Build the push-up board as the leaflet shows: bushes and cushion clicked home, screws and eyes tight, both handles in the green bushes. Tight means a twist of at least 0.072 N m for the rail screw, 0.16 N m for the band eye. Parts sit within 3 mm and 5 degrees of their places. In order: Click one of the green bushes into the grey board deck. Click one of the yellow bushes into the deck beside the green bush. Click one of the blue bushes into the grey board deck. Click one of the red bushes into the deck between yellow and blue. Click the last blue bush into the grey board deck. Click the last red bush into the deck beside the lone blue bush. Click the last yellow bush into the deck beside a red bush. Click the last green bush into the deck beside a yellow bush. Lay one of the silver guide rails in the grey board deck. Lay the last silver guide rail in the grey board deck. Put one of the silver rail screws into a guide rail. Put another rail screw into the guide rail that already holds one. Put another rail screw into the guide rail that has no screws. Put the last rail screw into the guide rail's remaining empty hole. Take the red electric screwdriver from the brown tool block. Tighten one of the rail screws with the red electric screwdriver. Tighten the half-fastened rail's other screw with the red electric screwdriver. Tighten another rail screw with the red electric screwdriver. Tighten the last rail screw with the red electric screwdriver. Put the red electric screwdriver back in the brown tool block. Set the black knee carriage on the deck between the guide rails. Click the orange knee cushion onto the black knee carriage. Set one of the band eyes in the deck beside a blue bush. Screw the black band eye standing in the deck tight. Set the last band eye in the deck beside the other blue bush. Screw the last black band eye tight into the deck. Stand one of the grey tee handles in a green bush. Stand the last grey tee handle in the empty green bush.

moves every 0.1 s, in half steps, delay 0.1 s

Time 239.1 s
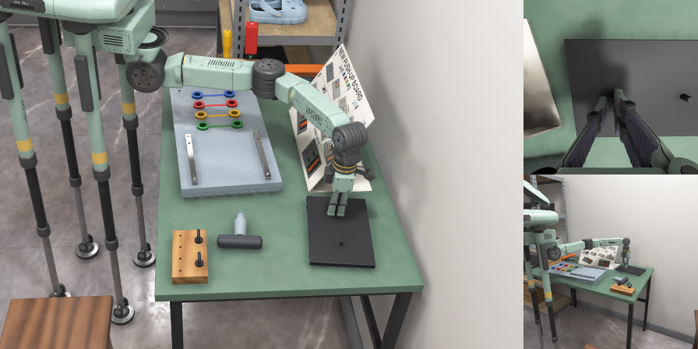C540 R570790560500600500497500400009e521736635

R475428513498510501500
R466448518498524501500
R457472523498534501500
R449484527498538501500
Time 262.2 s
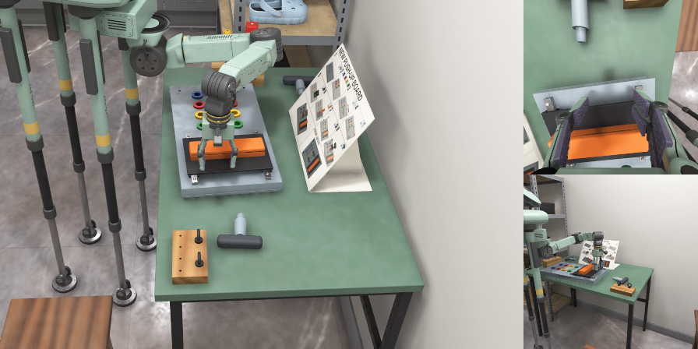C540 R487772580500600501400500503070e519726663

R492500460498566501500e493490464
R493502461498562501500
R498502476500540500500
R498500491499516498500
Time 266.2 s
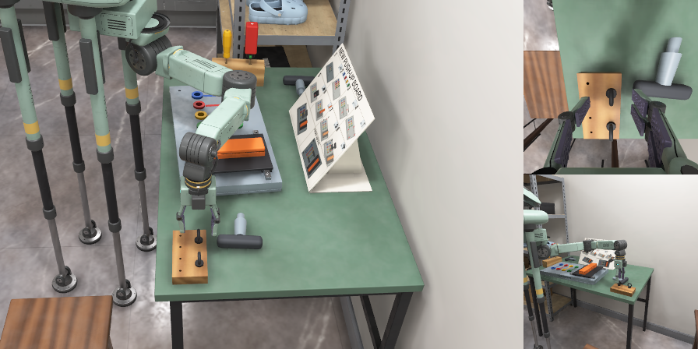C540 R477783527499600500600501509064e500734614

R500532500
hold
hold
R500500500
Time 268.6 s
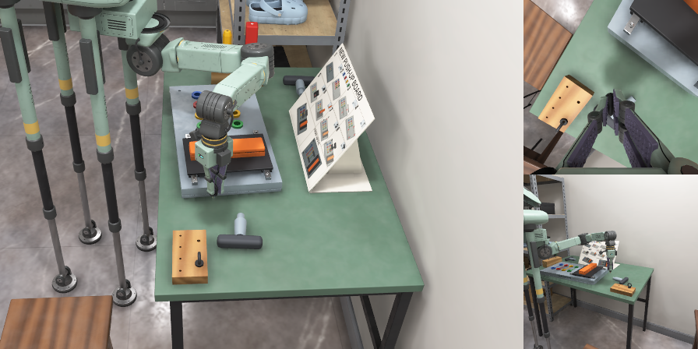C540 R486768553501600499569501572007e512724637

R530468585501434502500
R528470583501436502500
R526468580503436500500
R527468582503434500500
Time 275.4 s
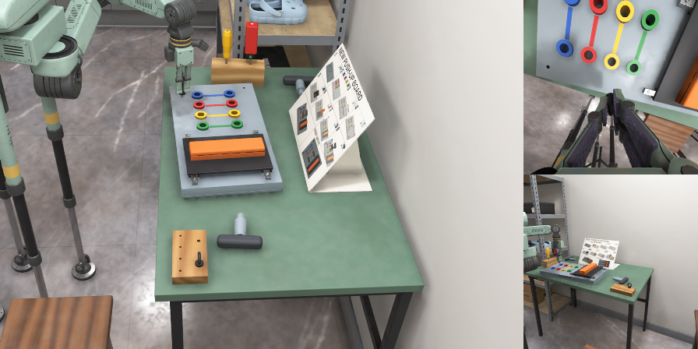C540 R455762660500600499547499412007e383710712

R488530578503436500500
R489530577500434500500
R490528572500436500500
R490528572500436500500
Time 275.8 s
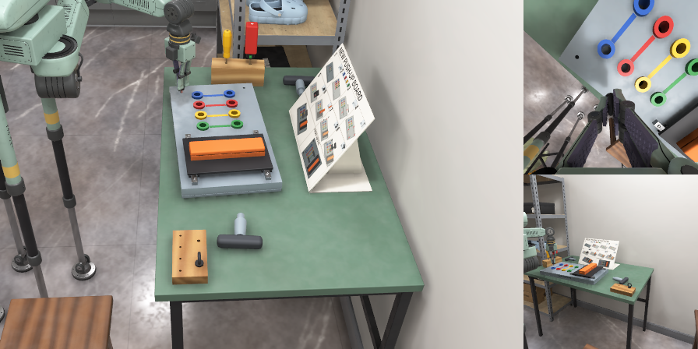C540 R453768676500600499582499442007e371711713

R489526567503436500500
R490524566502436499500
R492524562502434499500
R491526555500438500500
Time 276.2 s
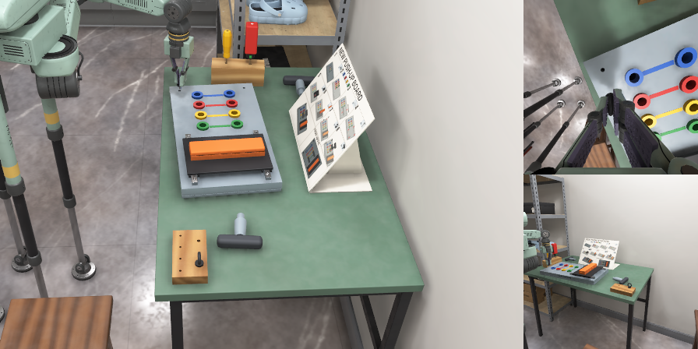C540 R451773690500600499599500485007e364710713

R492530549501452502500
R493532545500468500500
R496524529500484500500
R499512511
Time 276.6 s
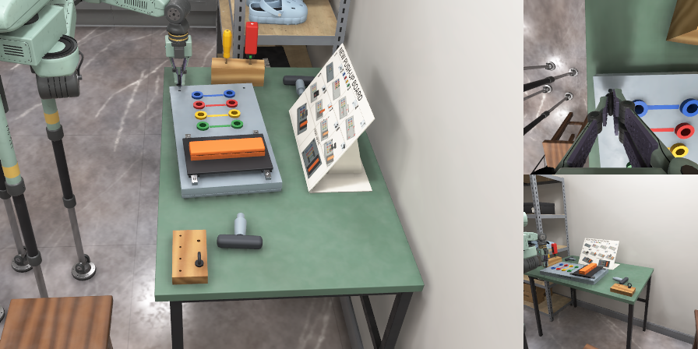C540 R449780700500600499599500516007e360710713

hold
R500500497
hold
hold
R500500500
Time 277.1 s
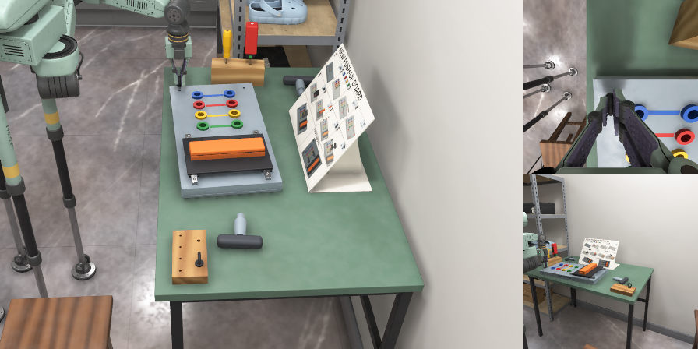C540 R449780700500600499599500516007e360711713

hold
hold
R500500503
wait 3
R500502497
R500504497
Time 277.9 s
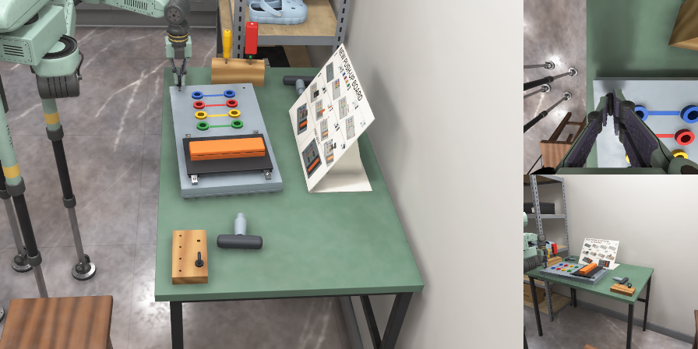C540 R449780701500600499599500516007e360711713

R500506497
R499506498
R500508500
R498510501
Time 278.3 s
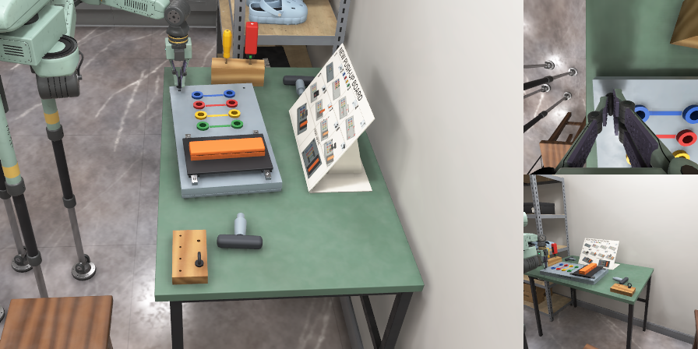C540 R449782700500600499599500516007e360711713

R500508500
hold
hold
hold
R500506500
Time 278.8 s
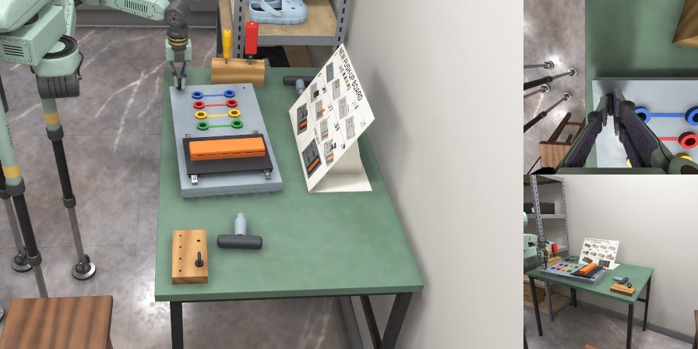C540 R449783700500600499599500516007e360712713

R500512500
R500510500
hold
hold
R500502500502546499500
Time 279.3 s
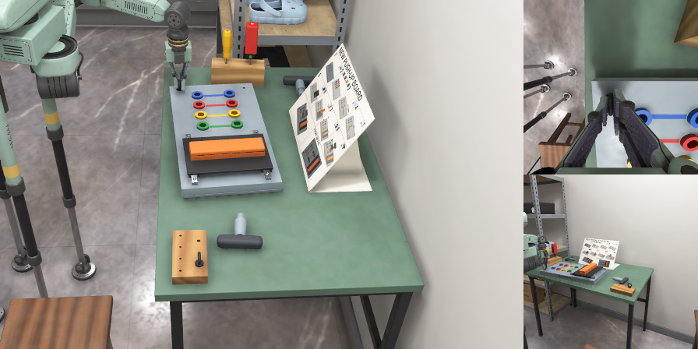C540 R449784700500600499599500516007e360713713

R500502500502592499500e498534510
R500502500500616500500
R500502500500620500500
R501502502500618500500
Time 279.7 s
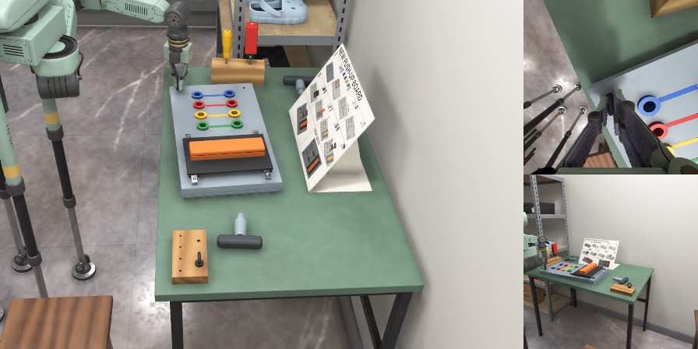C540 R449784700500600500594500466007e360717715

R501504502500620500500
R501504502500618500500
R503504500500610500500
R502502499500572500500
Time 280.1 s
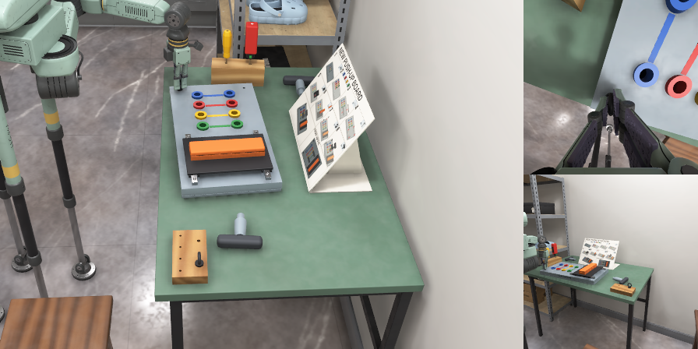C540 R449784700499600500538500408007e360723716

hold
R502502499499506498500
hold
hold
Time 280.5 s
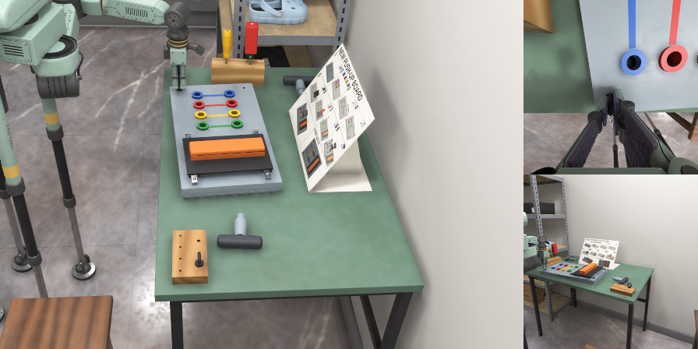C540 R449784700500600500508500400007e360724717

R502502499500502500529
hold
hold
hold
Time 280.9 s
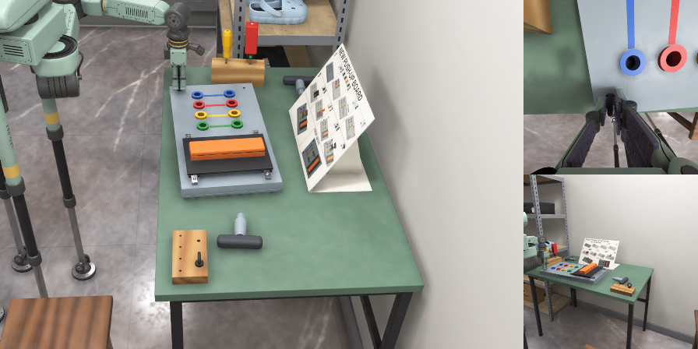C540 R449785700499600500507500400015e360725717

hold
hold
R504500499500498500500
R522496486500488500500
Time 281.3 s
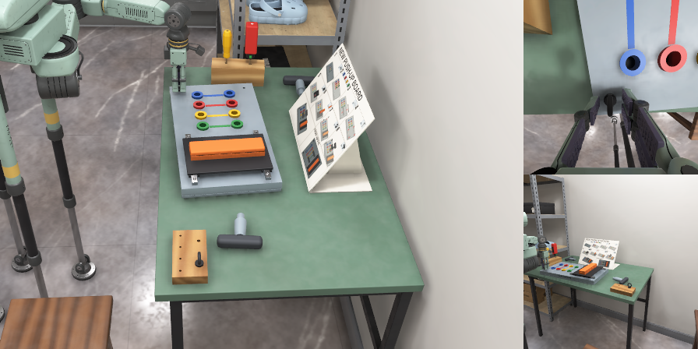C540 R449785700500600500507500400036e360725717

R539492472500480500500
R535492460500474500500
R514498457500472500500
R485500460499472498500
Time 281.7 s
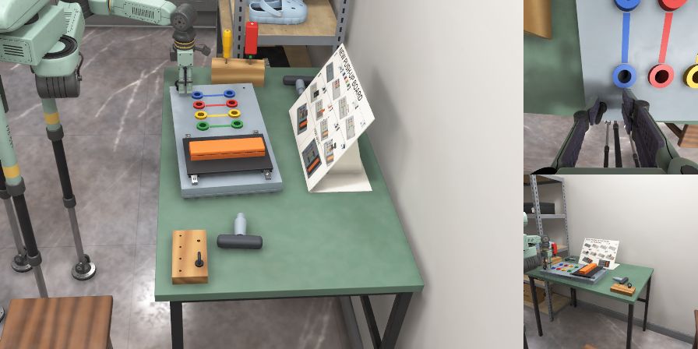C540 R455783696499600500519500402037e367723717

R465500474499472498500
R458500496500472500500
R462500517500472500500
R481502537498472501500
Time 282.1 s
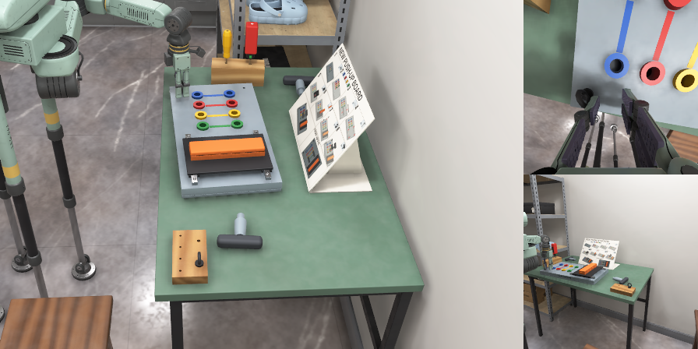C540 R450783690500600500538500407036e363721716

R500502547498470501500
R526502546500470500500
R544500533500472500500
R553500513502472499500
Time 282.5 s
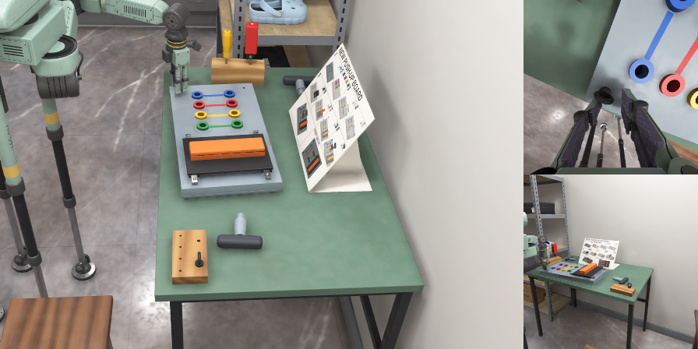C540 R449784698500600499556500417035e361720716

R545500488500472500500
R525500468500472500500e534496500
R508500457500472500500e516496500
R483502462502472499500
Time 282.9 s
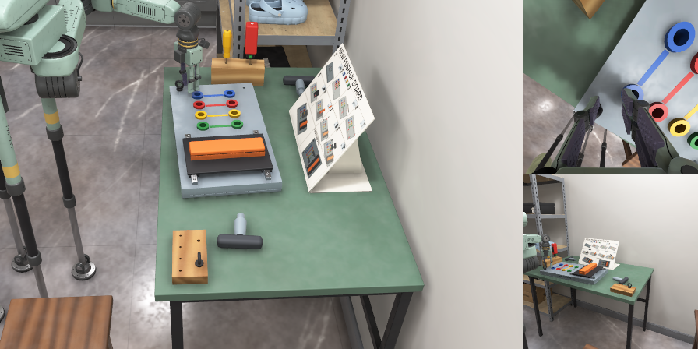C540 R457784697500600499572500430037e369719716

R464500473500472500500
R459500501500472500500
R464500525498472501500
R482502544498470501500
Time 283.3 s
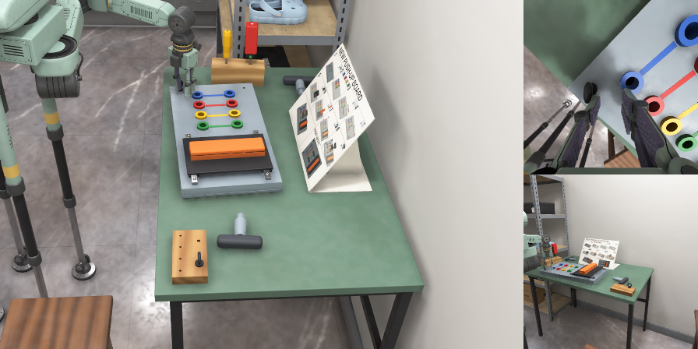C540 R453784692500600500584500446035e365717715

R502502556500470500500
R526502549500472500500
R541500536502472499500
R543500508502472499500
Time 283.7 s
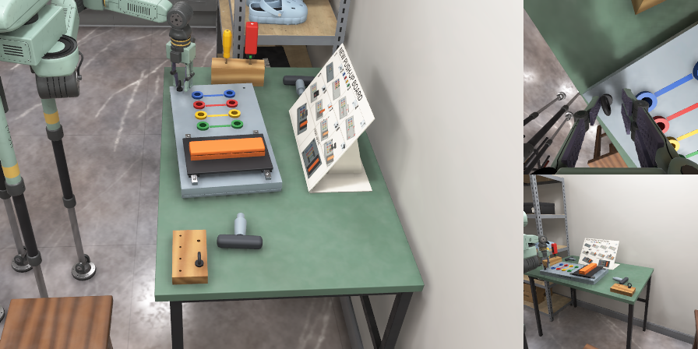C540 R452784701500600499593500464036e363717715

R540500485502472499500
R524500464500472500500
R502500456500472500500
R478500461500472500500
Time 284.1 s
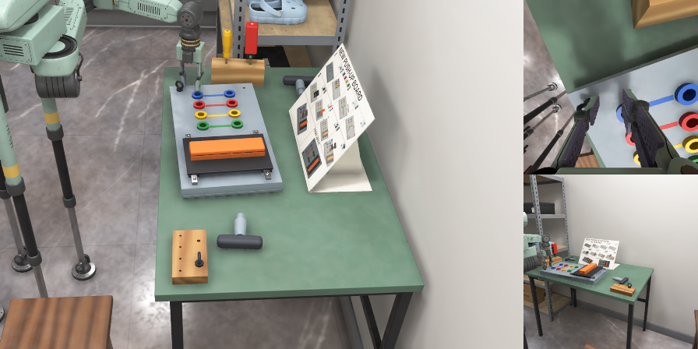C540 R459784700500600500599500484036e370716715

R463500481500472500500
R458500509500472500500
R462500532500472500500
R479500549500472500500
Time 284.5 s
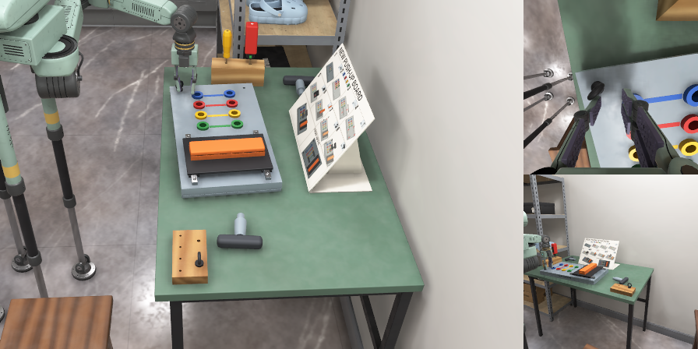C540 R454784696500600500600500504035e365713714

R498500557500470500500
R519502550500470500500
R535502526500472500500
R541500499500474500500
